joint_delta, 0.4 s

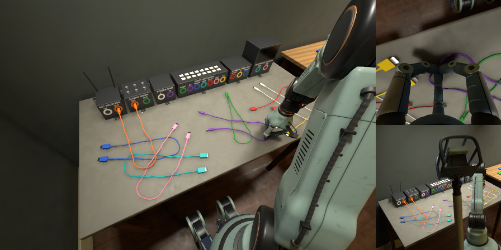R joints 49 19 116 14 38 -104, 259 -325 10, 0 0 -100, 71 70 0, 2, tips 0 -8 133, 8 5 133, -8 5 133. Torso joints 166. Base. Camera 48 180 589, 56 -25 -79, -41 -91 0

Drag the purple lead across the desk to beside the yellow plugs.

R500496500499504501520t500488499i509504500m491505499 B500500500
